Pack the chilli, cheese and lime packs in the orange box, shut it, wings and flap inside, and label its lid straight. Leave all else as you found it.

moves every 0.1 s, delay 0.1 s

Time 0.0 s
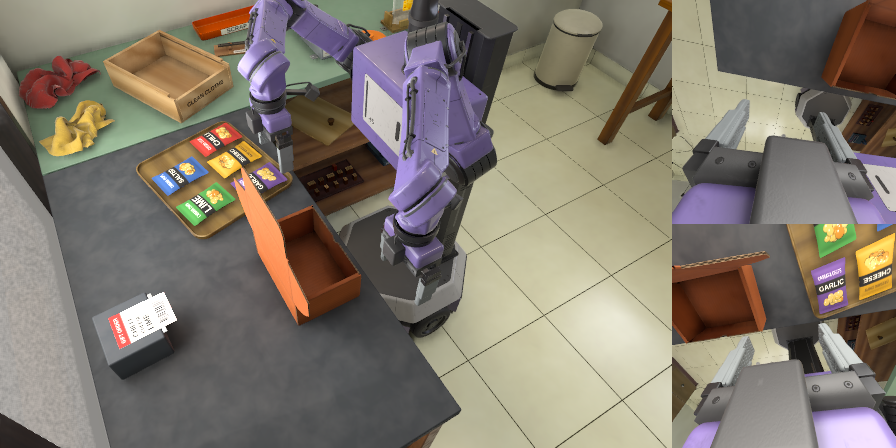C552 R465680439500600500450500587094e466640522 L528681361500600500450500587094e541623444

hold
R500498500 L500498500
R500494500e500494500 L500494500e500494500
R500487500e500487500 L500487500e500487500
R500479500e500479500 L500479500e500479500
R500472501e501474500 L501472501e501474500
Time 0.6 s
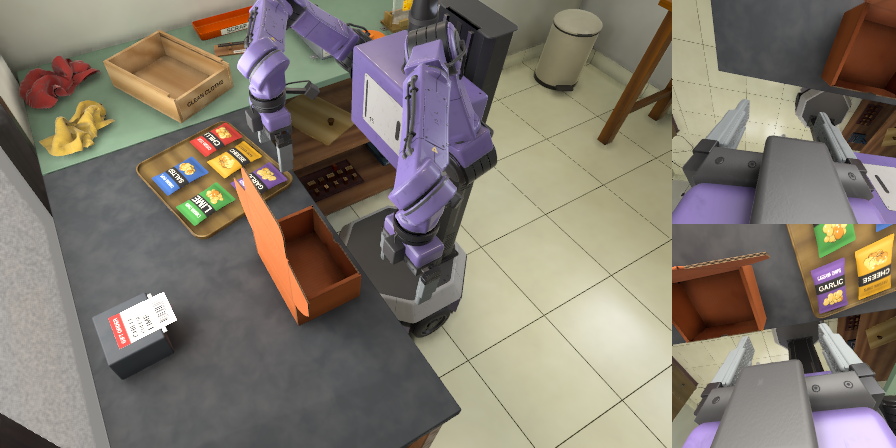C552 R465679439500600500450500587094e466638522 L528679361500600500450500587094e541621444

R500467501e502471500 L500467501e502472500
R500468500e502471500 L500468500e501471500
R500468500e501470499 L500468500e501471500
R500470500e501471500 L500470500e500471500
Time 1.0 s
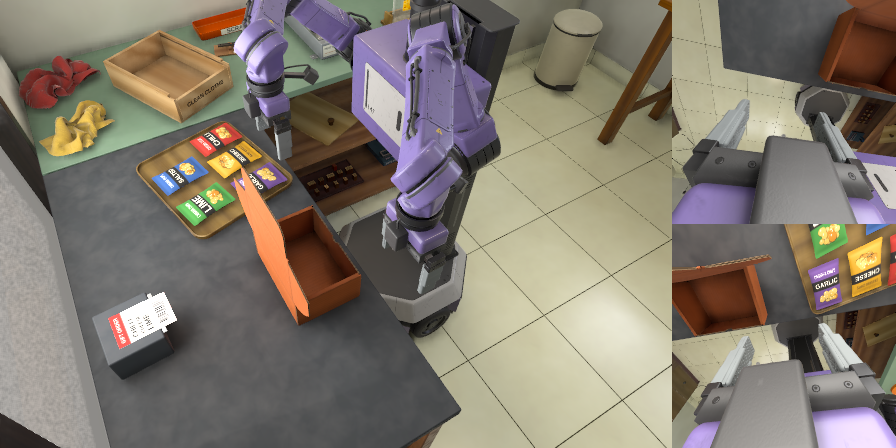C552 R465670439500600500450500587094e466630522 L528670361500600500450500587094e542613444

R500471500e500471500 L500471500e500471500
R500472500e500471500 L500471500e500471500
R500471500e500471500 L500471500e500471500
R500471500e500471500 L500471500e500471500
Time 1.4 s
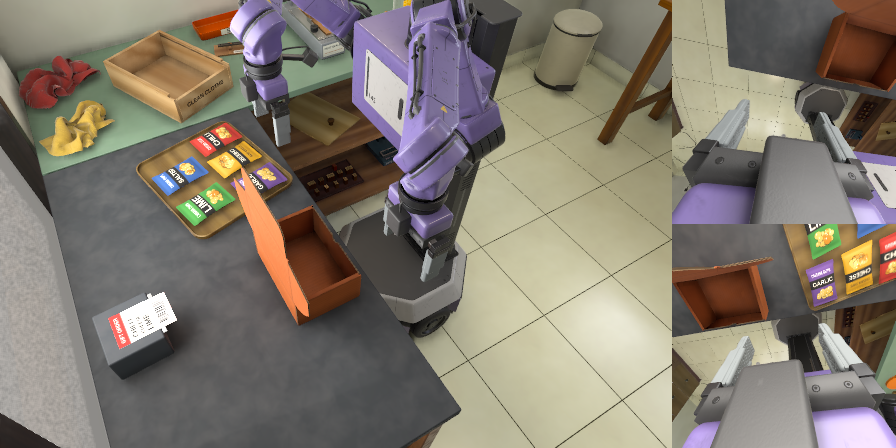C552 R465660439500600500450500587094e467621522 L528661361500600500450500587094e542604444

R500471500e500471500 L500471500e500471500
R500471500e500471500 L500471500e500471500
R500471500e500471500 L500471500e500471500
R500471500e500471500 L500471500e500471500
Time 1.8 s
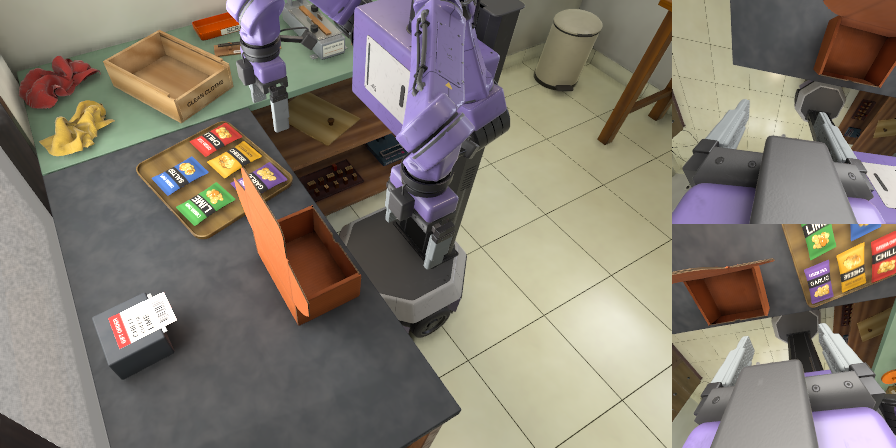C552 R465651439500600500450500587094e467612522 L528652361500600500450500587094e542595444

R500472500e499472500 L500472500e500471500
R500472500e499472500 L500472500e500471500
R500474500e499472501 L500474500e499471500
R500477500e497472501 L500477501e498472501
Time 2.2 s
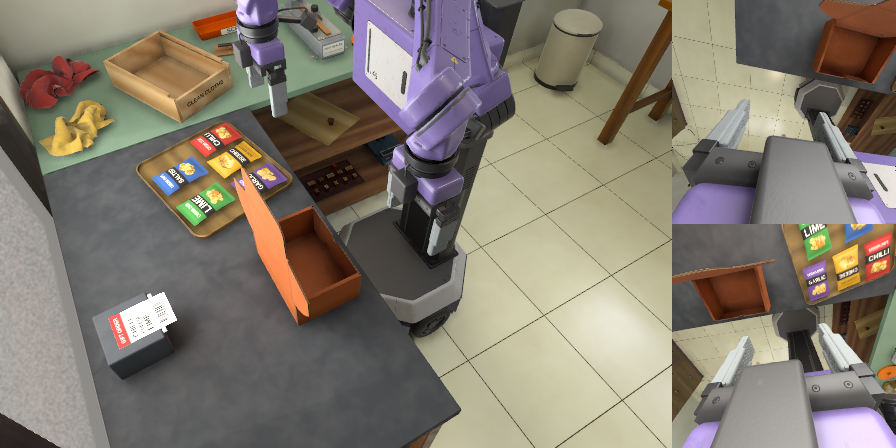C552 R465642439500600500450500587094e466603521 L528643361500600500450500587094e542586444

R500483501e497478501 L500483501e498478501
hold
hold
R500498500 L500498500
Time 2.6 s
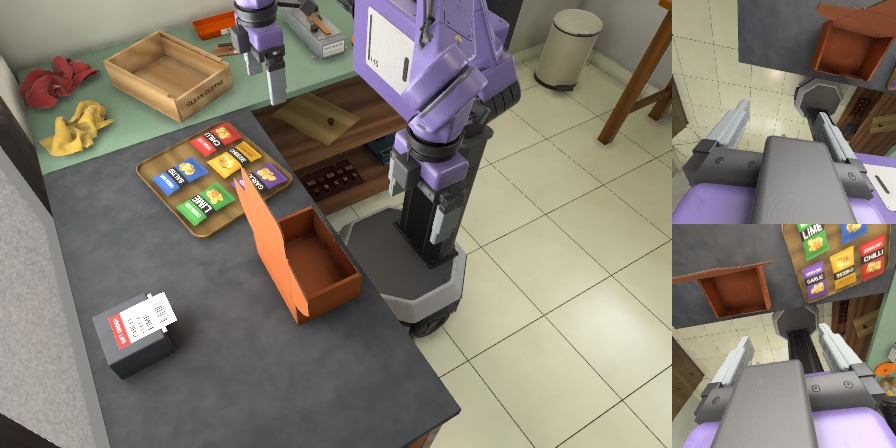C552 R465636439500600500450500587094e466595522 L528637361500600500450500587094e541578444

hold
hold
hold
hold
B500500497
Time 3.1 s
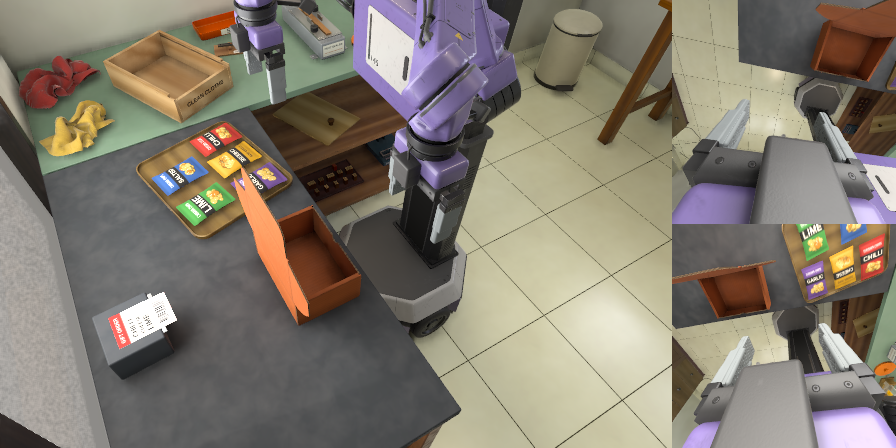C552 R465636439500600500450500587094e466595522 L528636361500600500450500587094e541578444

B501500489
B503500477
B505500464
L497499501 B506500453
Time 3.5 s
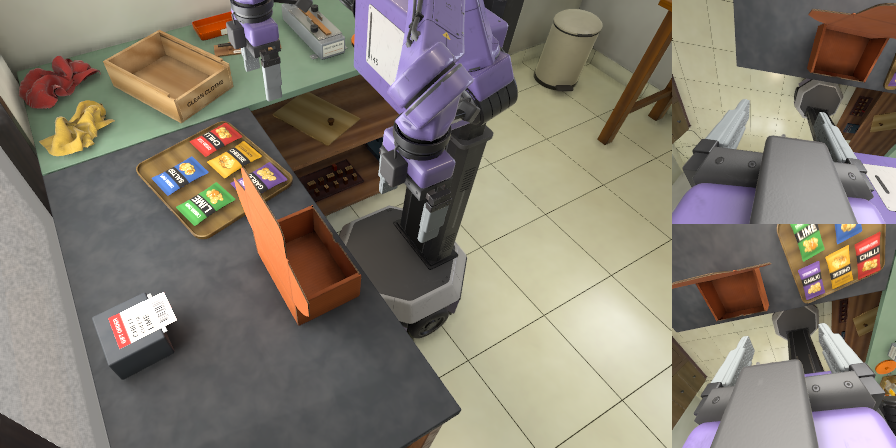C552 R462636442500600500454500589094e466595524 L522636362500600500454500589094e539578444

R498500502 B507500443
R499500502 B508500435
L499500501 B509499428
B509499423
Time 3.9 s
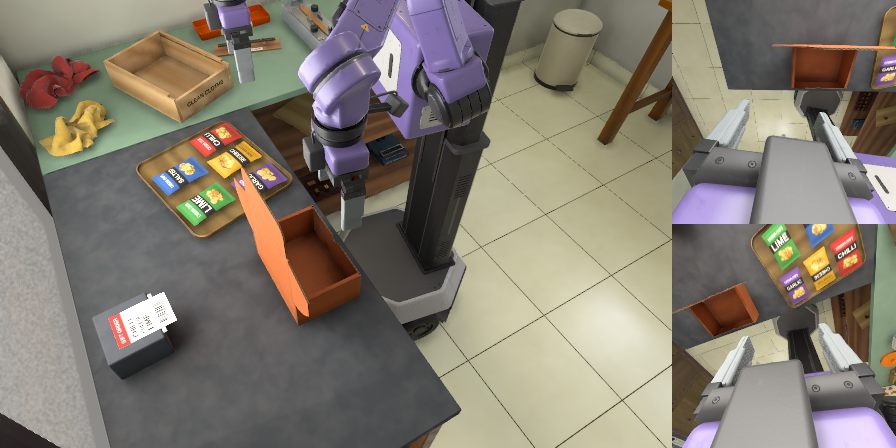C552 R449636458500600500469500595094e467595537 L495636369500600500469500595094e527578446

B510499419
B510499417
R500499501 L500499501 B511499416
B510499418
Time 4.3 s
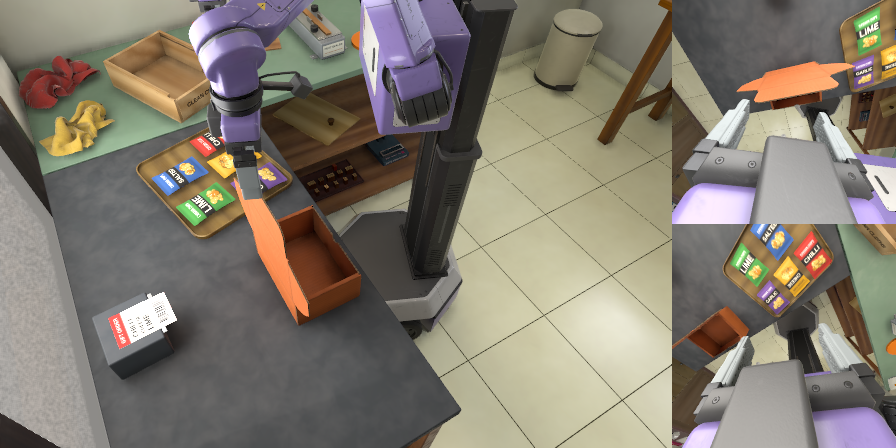C552 R437636482500600500492500600094e472595554 L460636385500600500492500600094e510578453

B510499421
B509499426
B509499432
B507499441
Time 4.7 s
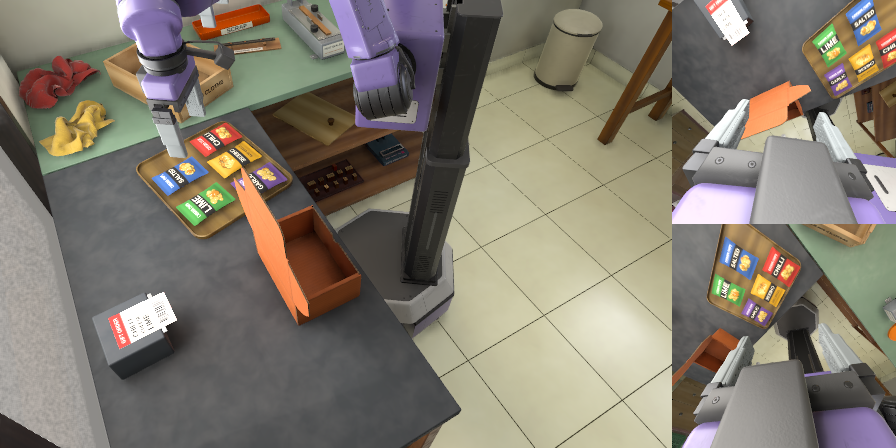C552 R430636508500600500514500599094e481595571 L432636408500600500514500599094e495578463

L501500499 B506500450
R501500499 B505500461
L502500498 B504500471
R500500498 B502500483
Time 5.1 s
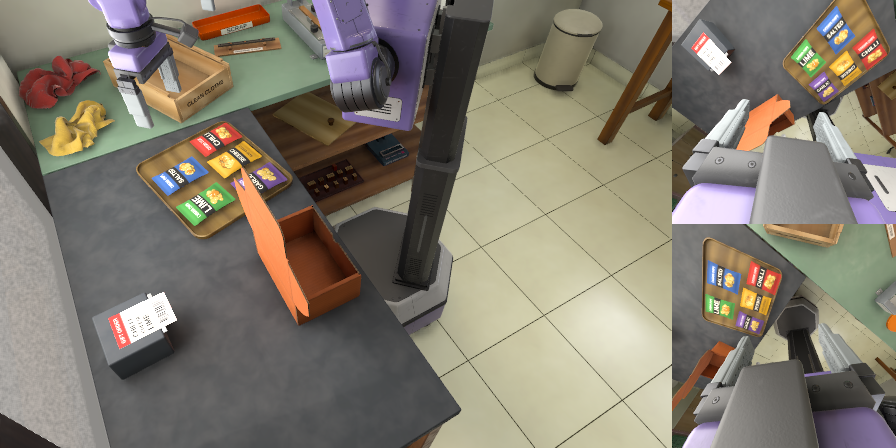C552 R429636524500600500527500596094e489595580 L418636424500600500527500596094e487578471

R500500498 L501500498 B499500494
B494500501
B485500505
L503499498 B476500507
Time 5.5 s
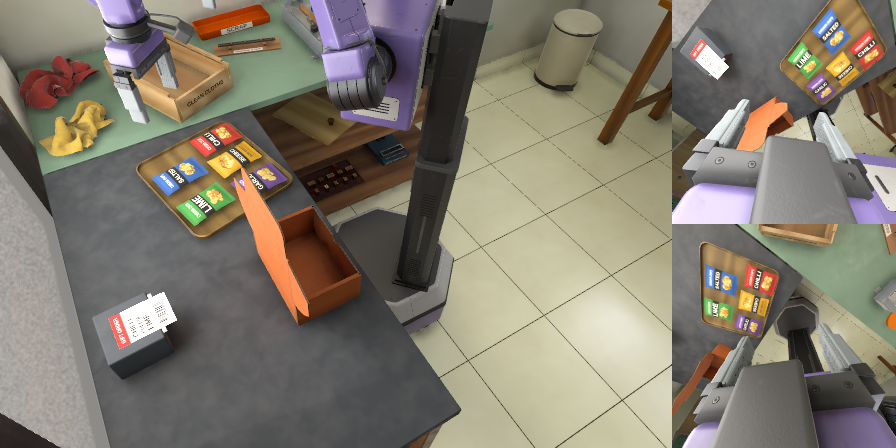C552 R430636525500600500529500596094e491595581 L417637426500600500529500596094e486578473

B467500509
B459499511
B451499514
B444499515
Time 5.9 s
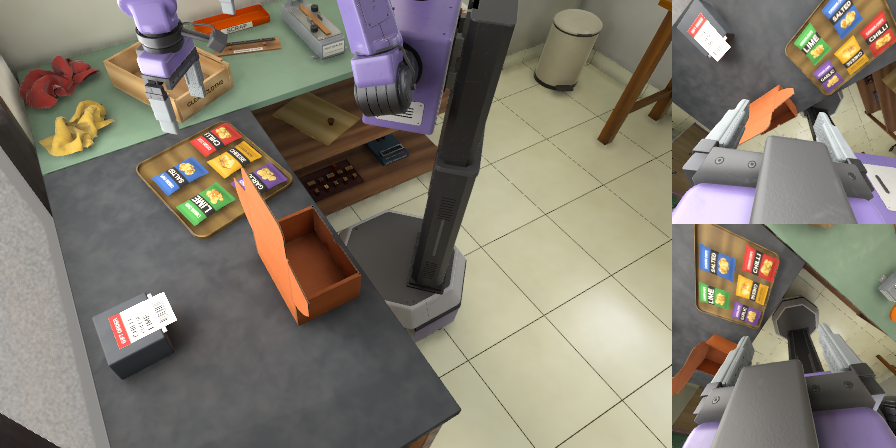C552 R444636517500600500526500597094e501595576 L434636418500600500526500597094e499578468

B438499515
B434499518
B430499519
B427499520
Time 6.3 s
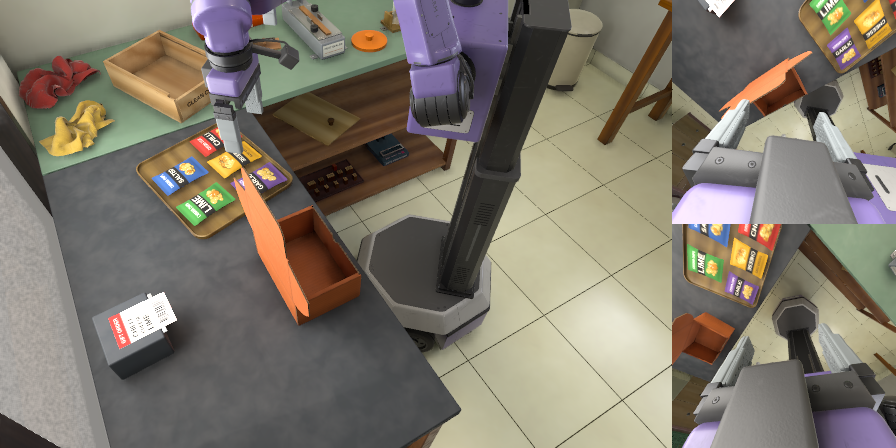C552 R468636506500600500521500598094e522595568 L463636406500600500521500598094e525578459

B425498521
B425498521
B426498520
R500500500 B428499518
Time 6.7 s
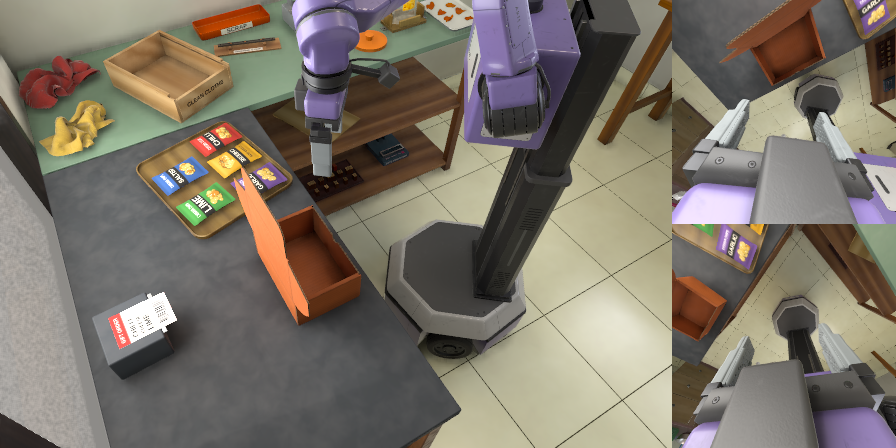C552 R494636494500600500516500599094e547595558 L494636394500600500516500599094e557578450

R499500501 B432499518
B436499517
B441499517
B447499515
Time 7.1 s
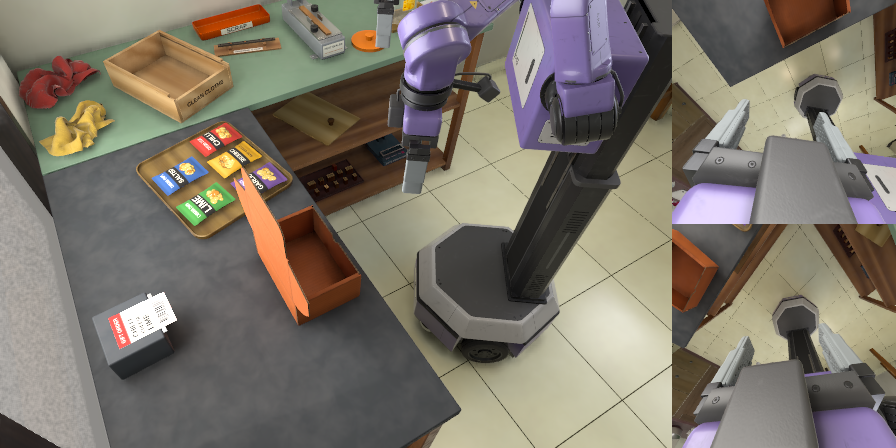C552 R525636484500600500510500599094e572595551 L531636384500600500510500599094e587578444

B454499513
L498500501 B461499510
B470500507
B479500504
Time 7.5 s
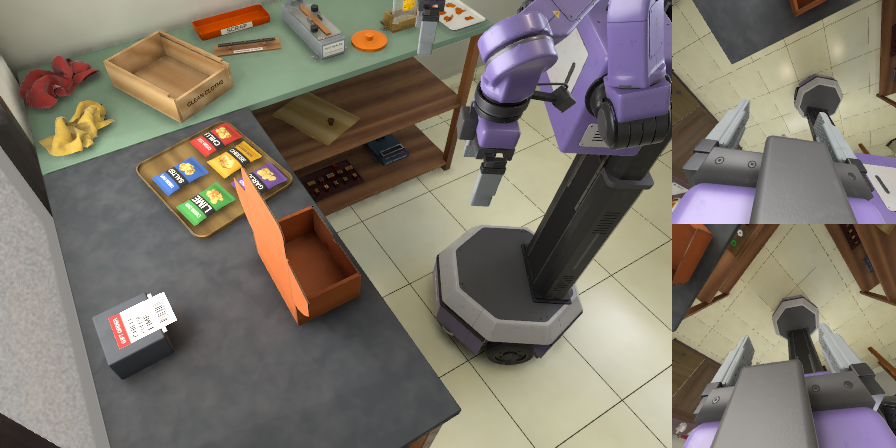C552 R544636478499600500507500600094e589595547 L554636379500600500507500600094e609578440

B488500503
B497500505
B507500512
B517500524
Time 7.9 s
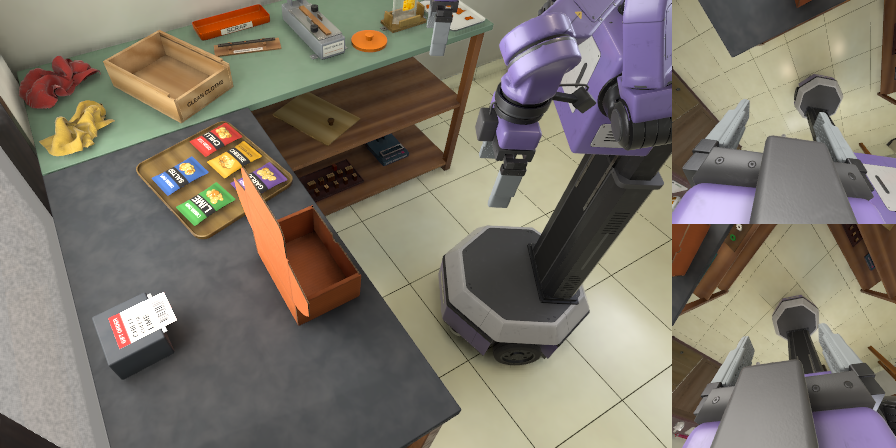C552 R548636477499600500506500600094e594595546 L558636378500600500506500600094e615578440

L498501499 B526501538
B535501550
R498501497 B542502560
L499501498 B549503568
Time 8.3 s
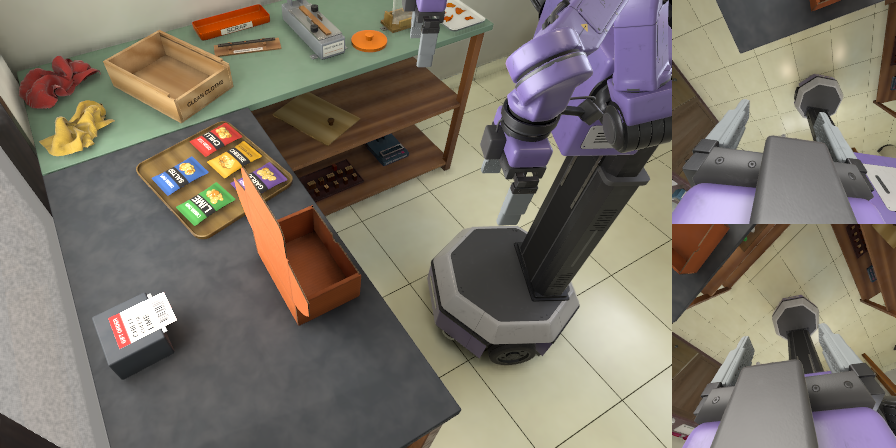C552 R538636465500600500495500600094e579595540 L559636368500600500495500600094e609578436

L500501499 B554504576
B558504579
L501501498 B559505582
B560505583
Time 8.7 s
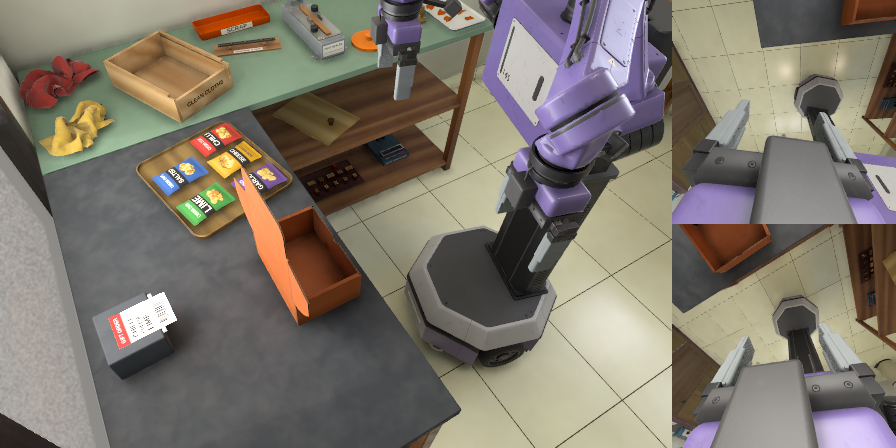C552 R522636438500600500474500597094e549595521 L563636347500600500474500597094e599578425

B559505581
B557504575
B552504571
L500499501 B547503564
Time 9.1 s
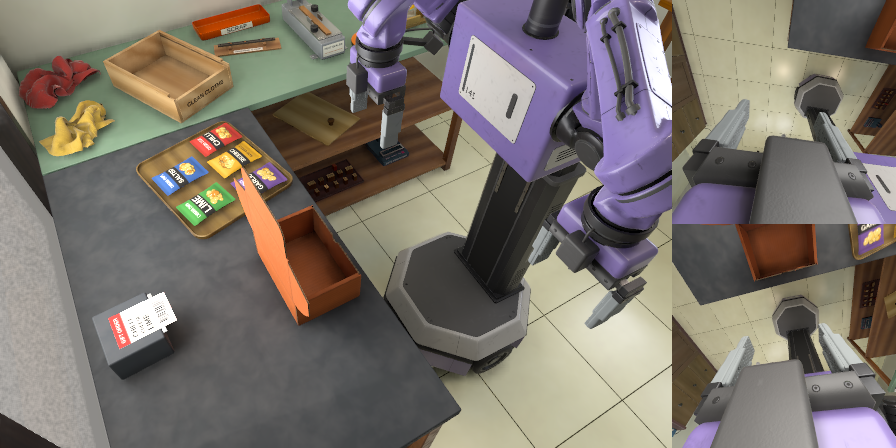C552 R512636406500600500453500588094e519595493 L573636327500600500453500588094e590578411

B540503554
L501499501 B533502542
B524502531
R501499503 L500499502 B514501518
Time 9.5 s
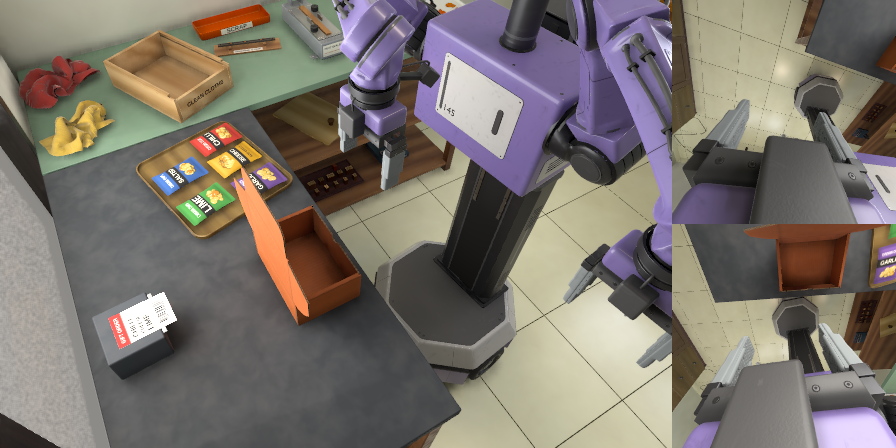C552 R510636384500600500440500580094e503595469 L582636315500600500440500580094e586578400

hold
L500498503
hold
R500499501
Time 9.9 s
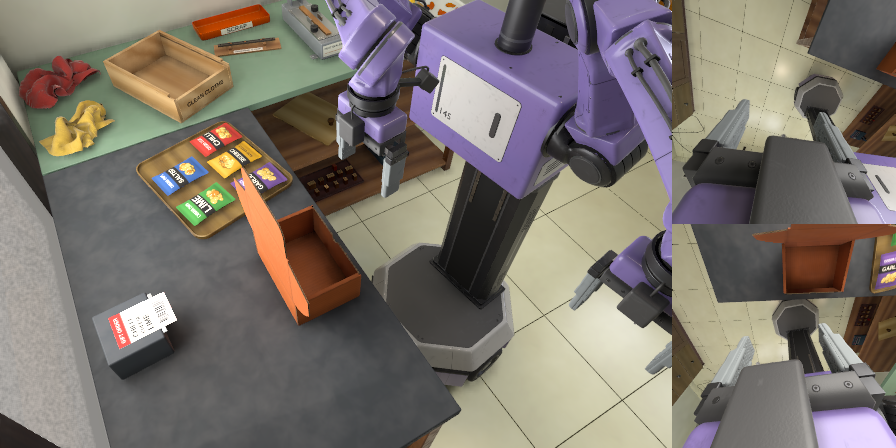C552 R510636382500600500439500579094e500595464 L583636314500600500439500579094e585578398

L499501499
hold
hold
hold
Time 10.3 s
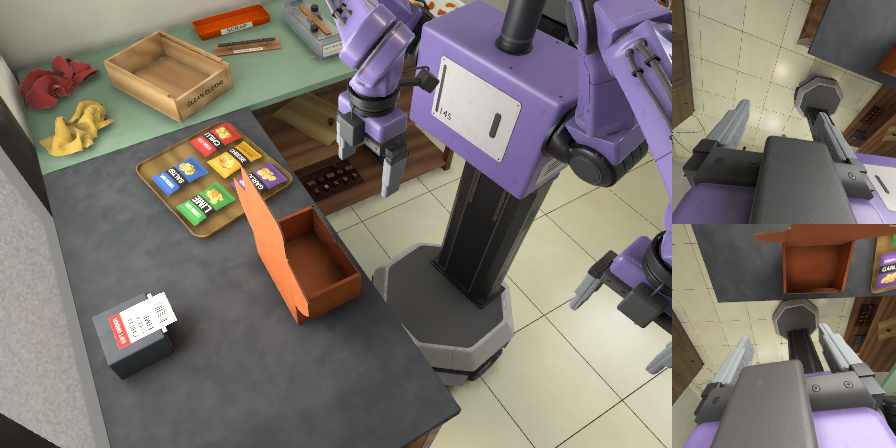C552 R510636382500600500439500579094e500595464 L583636314500600500439500579094e585578398

hold
hold
hold
B500500500
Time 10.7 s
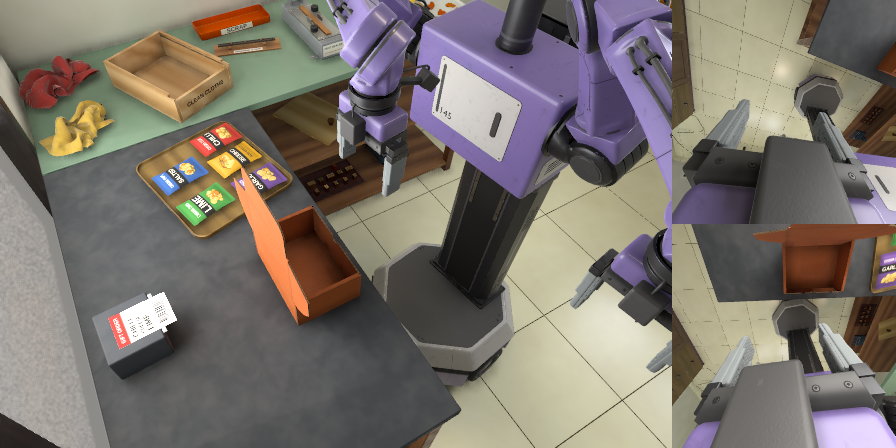C552 R510636382500600500439500579094e500595464 L583636314500600500439500579094e585578398

Re507493502
Re514488503
Re520483504
R496500500499501501496
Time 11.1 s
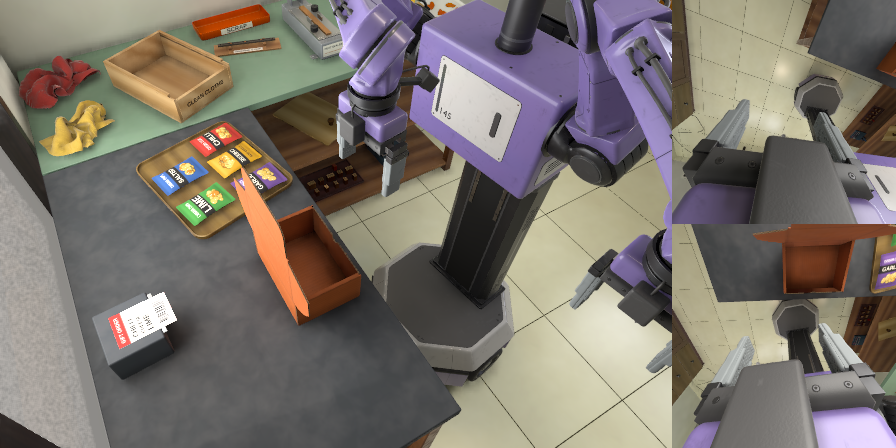C552 R510636382500600500439500579094e501594465 L583636314500600500439500579094e585578398

R484500499497503504500
R468501499495505507500
R449502499492508512500
R434502499489511516500
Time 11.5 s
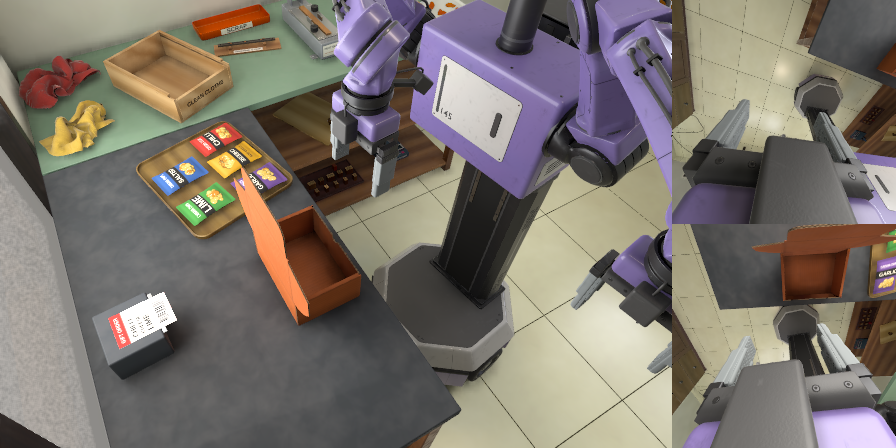C552 R505636382496600497441500581090e504591467 L583636314500600500439500579094e585578398

R425501500487512518500
R421500501487512520500e487498522
R420499504486511520500e487498522
R419498506487511521500
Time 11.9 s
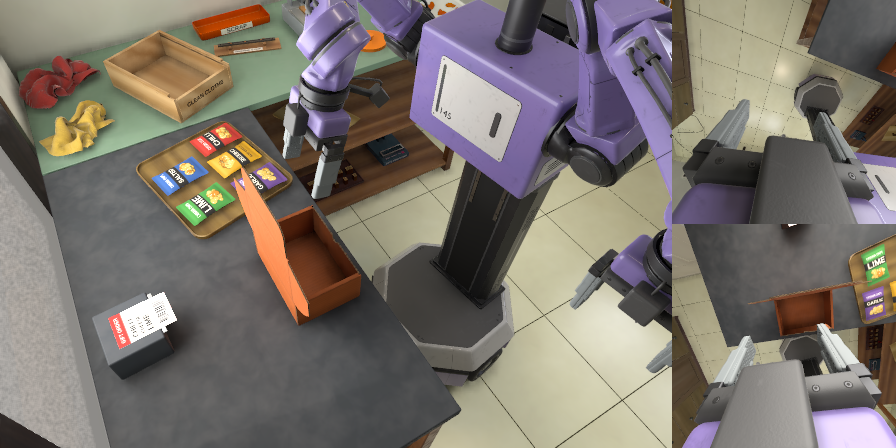C552 R482637381476596485452501587090e499590472 L583636314500600500439500579094e585578398

R419497509486511521500
R418495511486510521500
R419495514486509521500
R419494516486508521500
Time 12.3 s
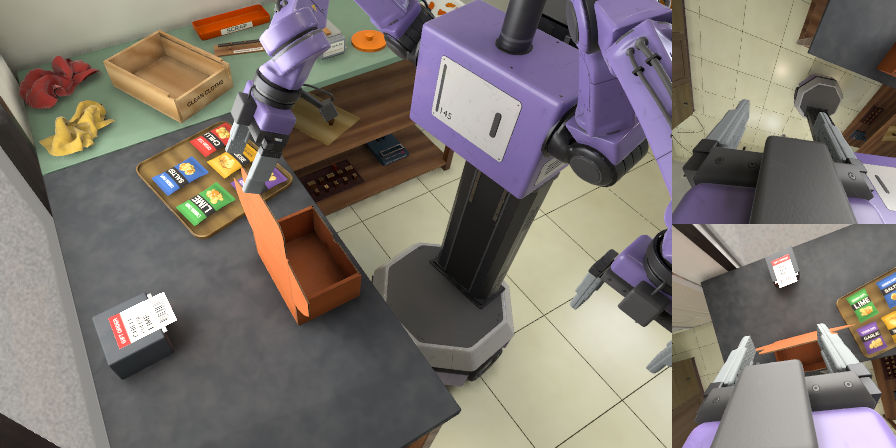C552 R457636384454585476461505592090e495591479 L583636314500600500439500579094e585578398

R421494519486507522500
R422494521485505522500e487505526
R423495524485504522500
R425496527485501522500
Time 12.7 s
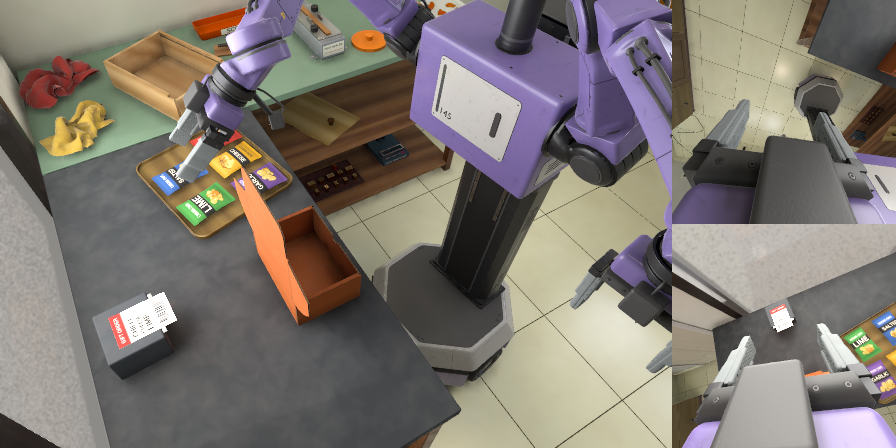C552 R432634389435568468466511593090e490592486 L583636314500600500439500579094e585578398

R427499530485498522500
R431504532485494521500
R438513534486490519500
R449523536488485516500
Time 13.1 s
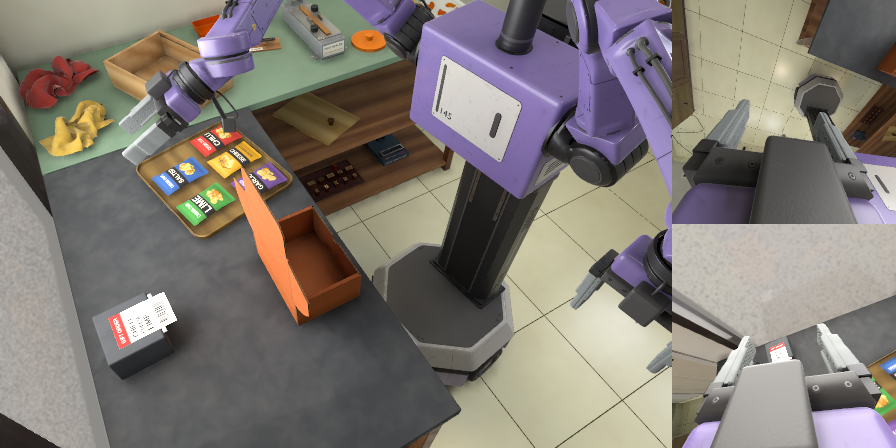C552 R409634398422546457461518590090e485596496 L583636314500600500439500579094e585578398

R463535538492480511500
R476545540495477505500
R489554542500476499500
R500560543504476494500
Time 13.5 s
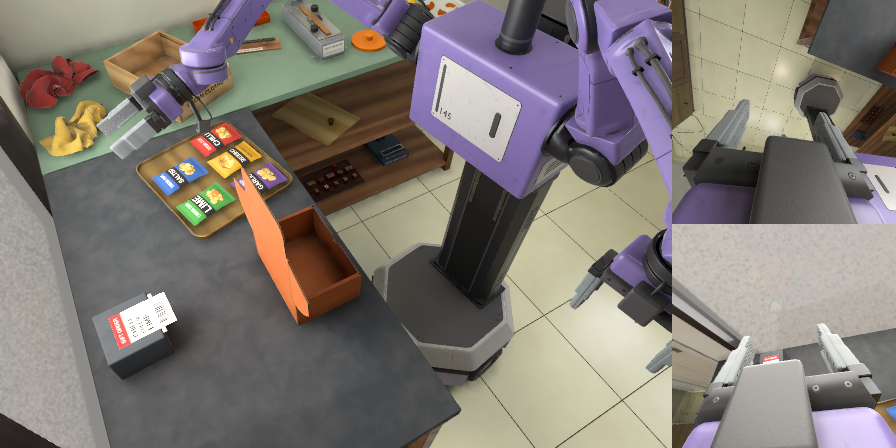C552 R397645409429533438442521578090e477608512 L583636314500600500439500579094e585578398

R509562544507478490500
R513560546509481488500
R514557550511485486500
R515556555514488485500
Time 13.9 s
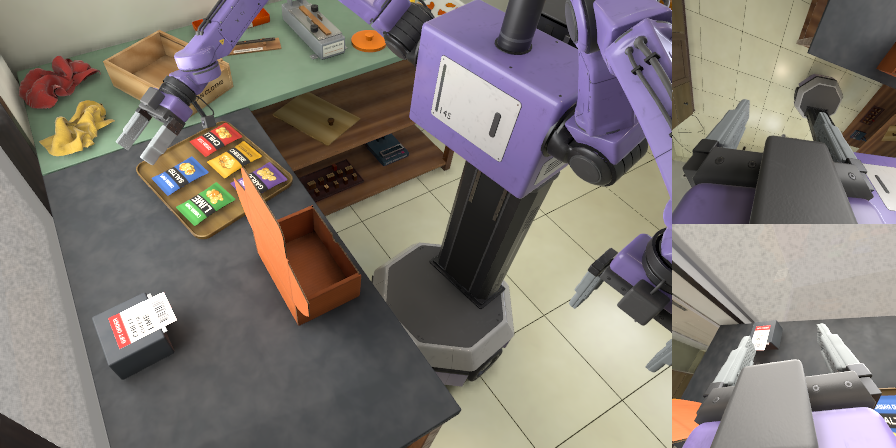C552 R399664422449544426427522564090e479608520 L583636314500600500439500579094e585578398

R516555558516490484500
R516554561518492484500
R517552563519493484500
R516550564520495484500e500494476
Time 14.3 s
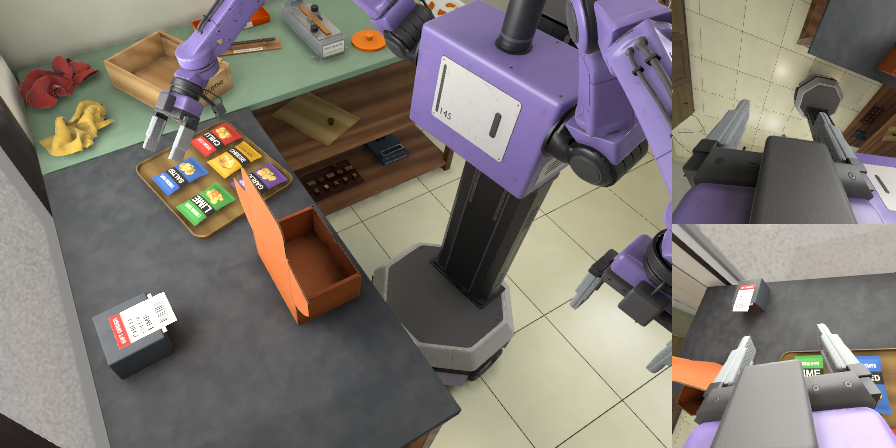C552 R404682440465562430424525560090e483600513 L583636314500600500439500579094e585578398

R516547566521497485500e499497476
R515545568522499486500e497500475
R514542570522501487500e496503477
R512539572523502487500
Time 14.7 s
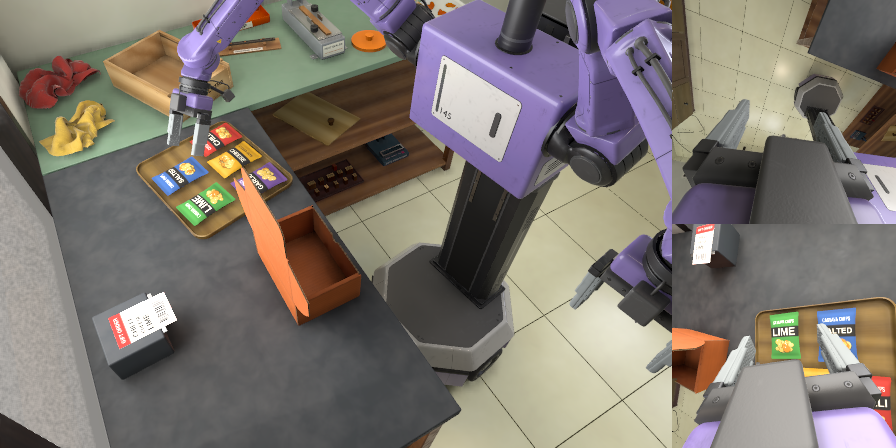C552 R408695458478578442425524561090e483598506 L583636314500600500439500579094e585578398

R511536574524503488500
R510533575524504489500
R509530576525506490500
R507526573524507492500
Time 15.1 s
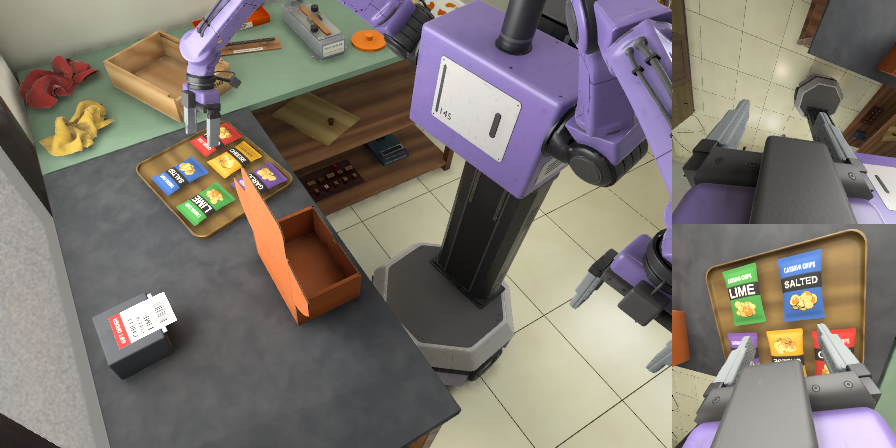C552 R411707481488592463429518569090e481600500 L583636314500600500439500579094e585578398

R505521567523507494500
R504515556519506495500
R502510541514504497500
R501506526510503498500
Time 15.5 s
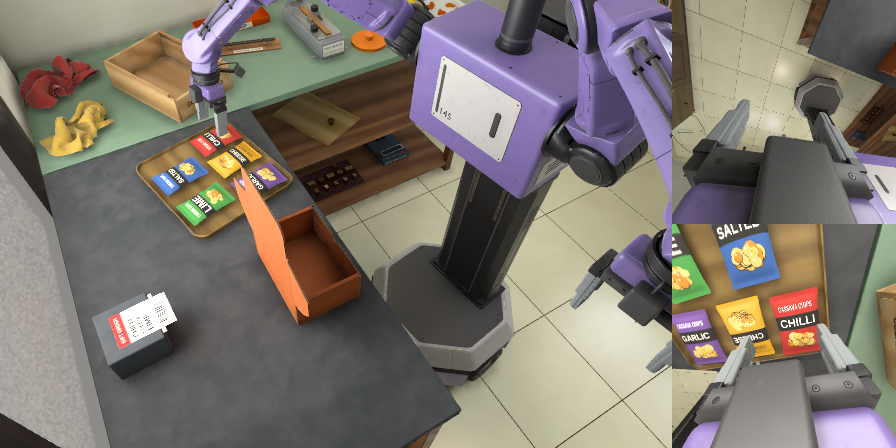C552 R413714503494599487436506576090e479605495 L583636314500600500439500579094e585578398

hold
hold
hold
hold
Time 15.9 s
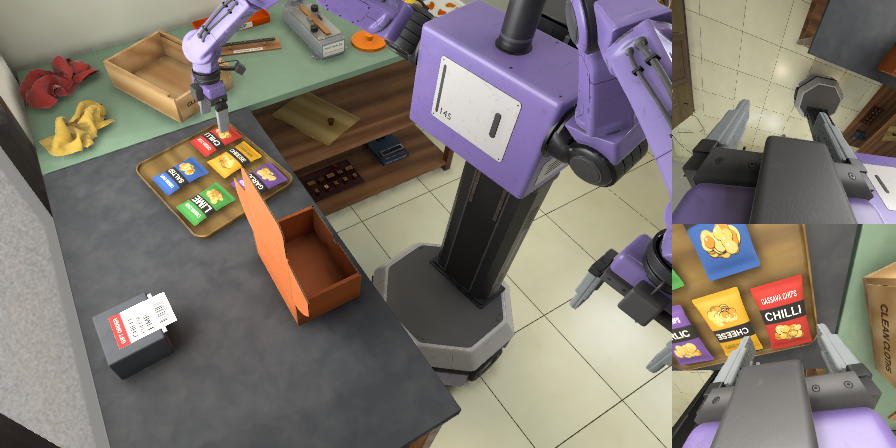C552 R414716510495600496438500578090e478606493 L583636314500600500439500579094e585578398

R499511499500498501494e496507498 L492504502500505503460
R498522498500496501500e491514500 L483508505501510505460
R497533498500495501500e488521502 L470515508502516508460
R497537498500494501500e487523505 L460520511502519510480
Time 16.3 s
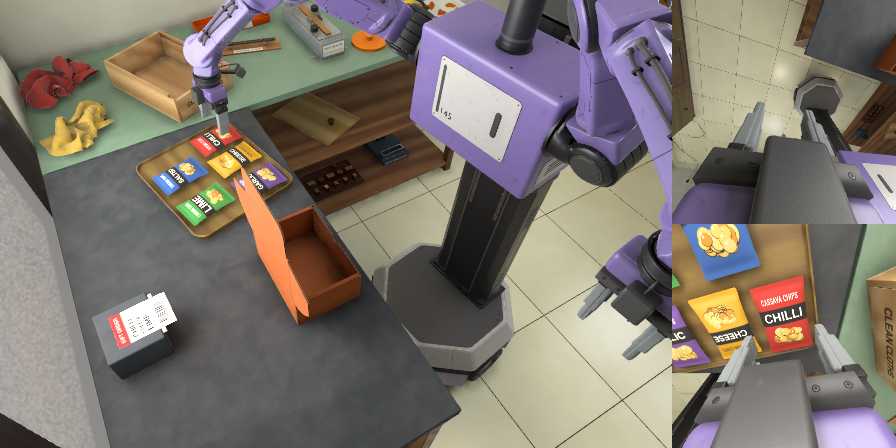C552 R413719509495600496436500577084e477608493 L581638315497600501443498582040e586578398

R498533498e489521504 L453523513502521511500
R498526499e491518503 L451525515502522512500
R499516499e494512501 L451525515502523512500
R500509499500500500460 L451525515503523513500
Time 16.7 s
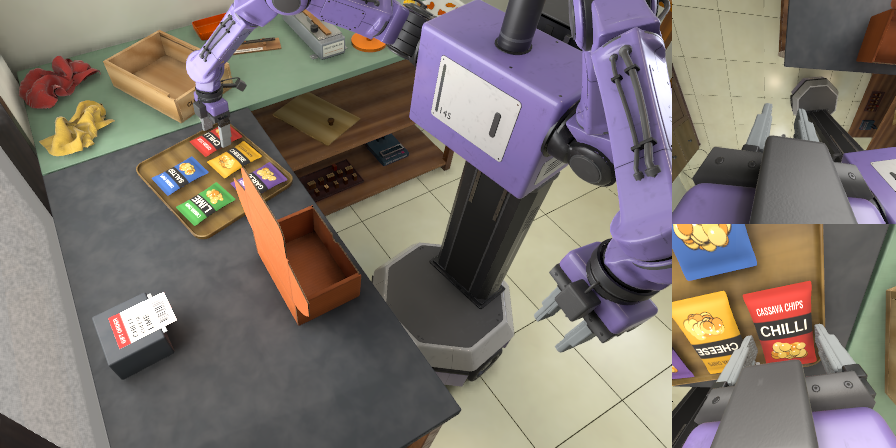C552 R413729509494600496433499574084e473615494 L568644318488599504461492592034e586578398

R500504499500500500460 L451524515503523513500
R501500499500500500460 L451524516503522513500
R502490499500500500490 L451524516502522512500e497504486
R506478498500499500495 L451524517502522512500e494505484
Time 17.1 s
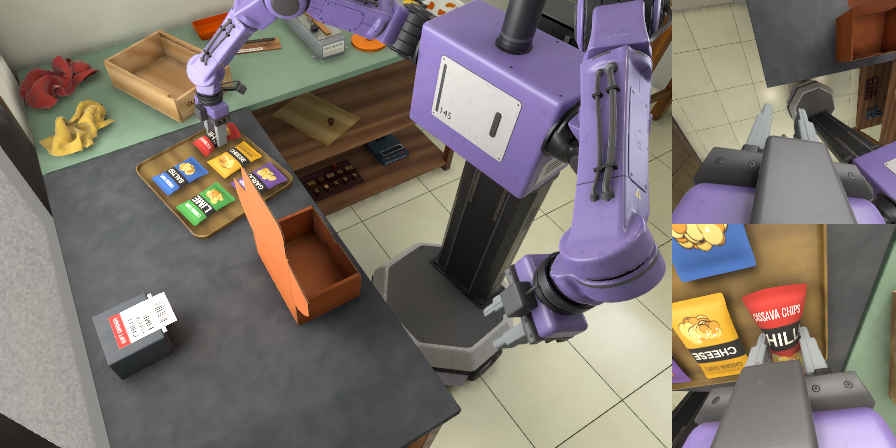C552 R412731509494600496433499574042e472616494 L553652323476597511486485598034e586578395

R513462490500495500500 L451524517502523512500e493507482
R521452481500490500500 L452524517502523513500e492508479
R529450469500485500500 L452524517502523513500e491510477
R535455459500482500500 L453524517503522513500e490511476
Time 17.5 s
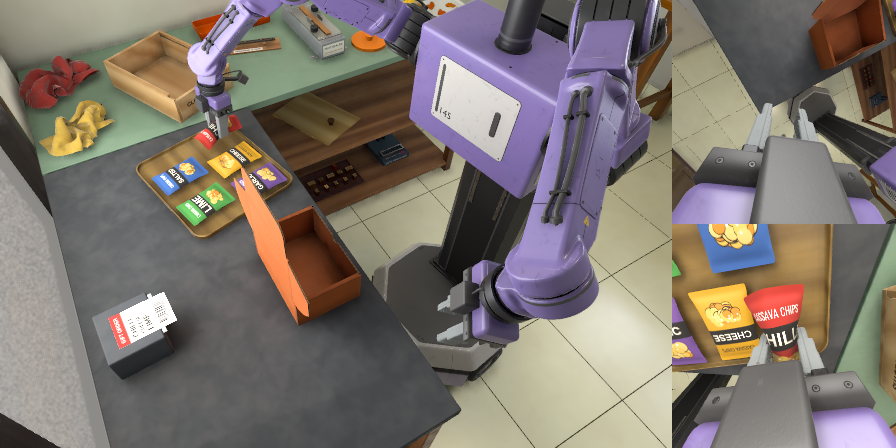C552 R415722506494600495430499571038e476608492 L537659328469593520512483598034e584580390

R539463452500481499500 L452523517503522513500e488514474
R540471447500480499500 L452523518503522512500
R541478444500480499500 L452524518502522512500
R541482441500479499500 L452524518502522512500
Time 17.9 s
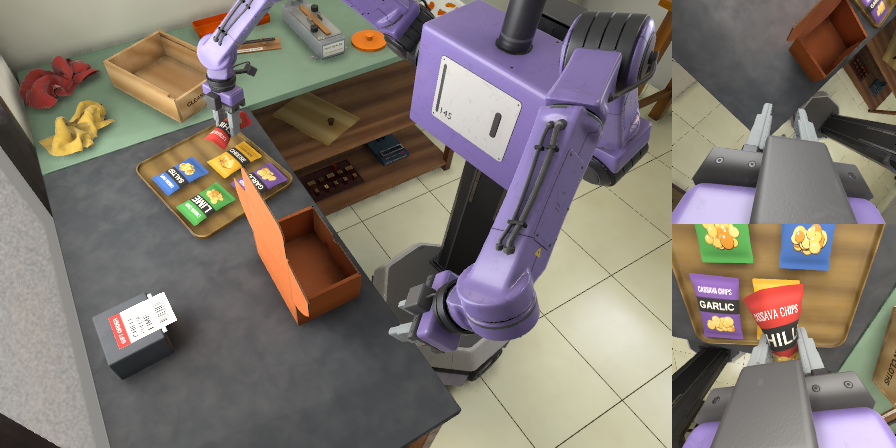C552 R428708491495600494416499554038e488595486 L520667334462587533541484590034e581584382

R541486439500479499500e534480476 L453523518502522513500
R541489438500479499500e533484475 L453523518502523513500
R540492438500479499500e531488475 L454523518502523513500
R540494438500479499500 L454523518502523512500
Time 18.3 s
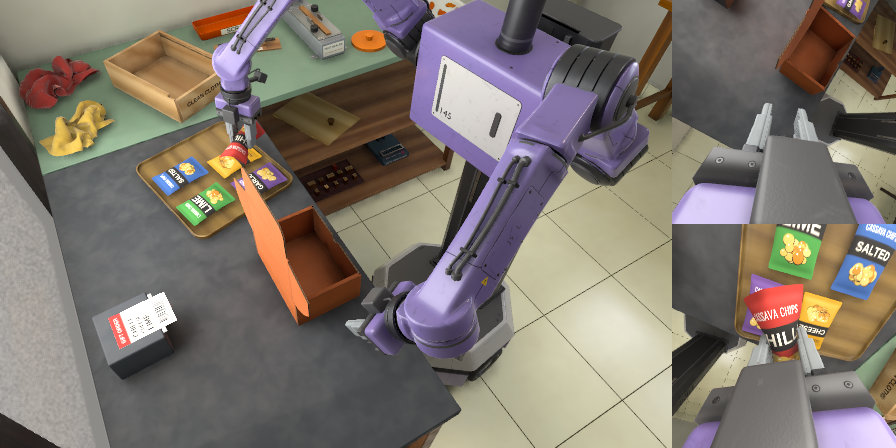C552 R441704472497600493406499534038e499588479 L506675339461581544563489577034e576591374

R539495437500480500500 L458521517502522512500
R539497437500480500500 L463518515502521512500
R538498436499480500500 L473514511502518510500
R537499436499479499500e521501478 L483509507502514508500
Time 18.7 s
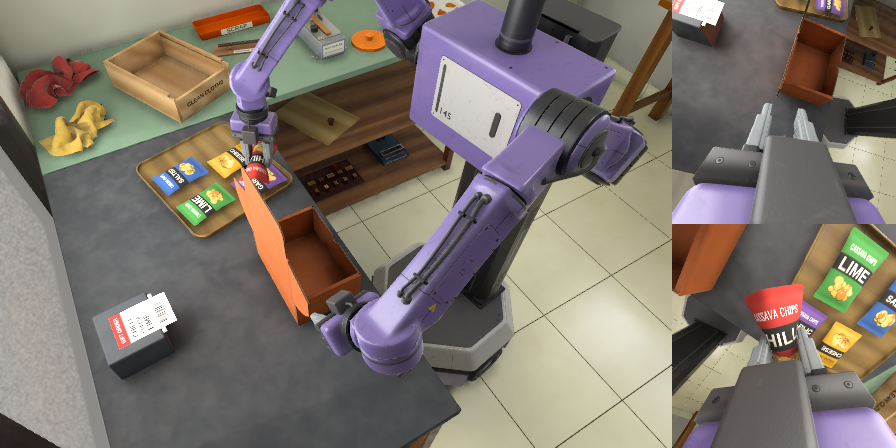C552 R453702453498600493401499513038e508585472 L492681344463575555581497559034e569602366

R536500435499479499500 L491505504
R536501435500479499500e515505480
R536503435500480499500e509506484
R535504435500480500500e501507489
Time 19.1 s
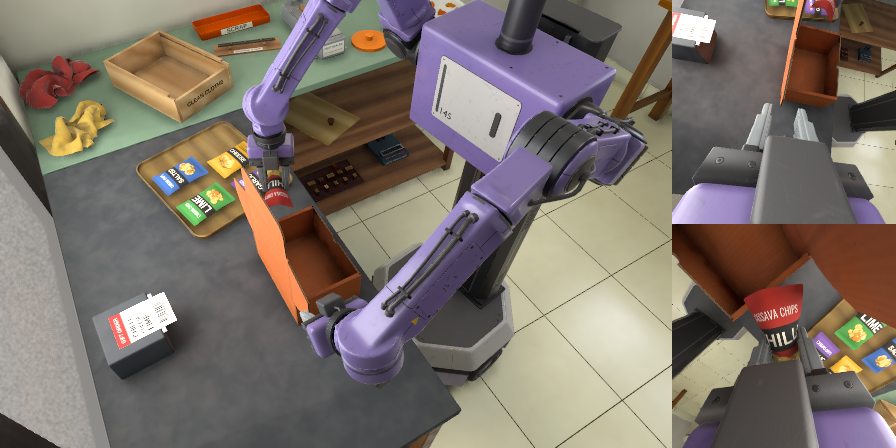C552 R464702433500600493400500490038e515586465 L489683346465572560586500551034e567608363

R534505435499480500500e494509490
R532506435499480500500e490512489
R528506440499480499500e488515487
R523507447499480499500e490517485
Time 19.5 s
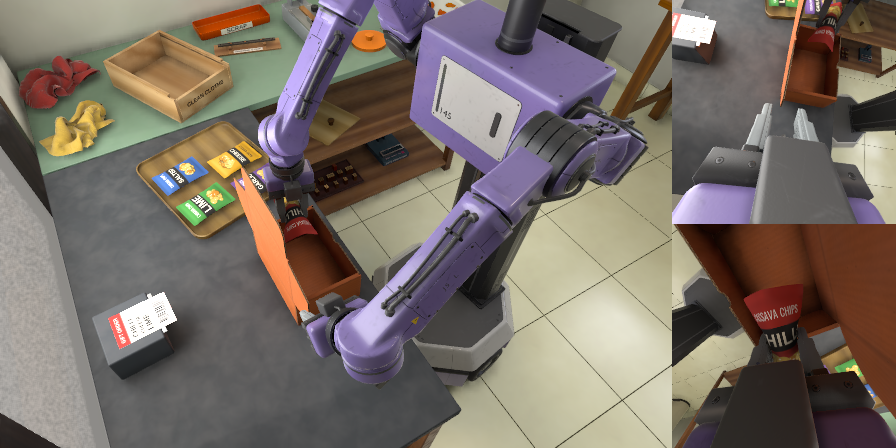C552 R475704413502600494405500469038e514589461 L489683346464572560586500551034e567608363

R517506460499483500500e492514488
R511505473499487500500e493511492
R506503485e494506496
hold
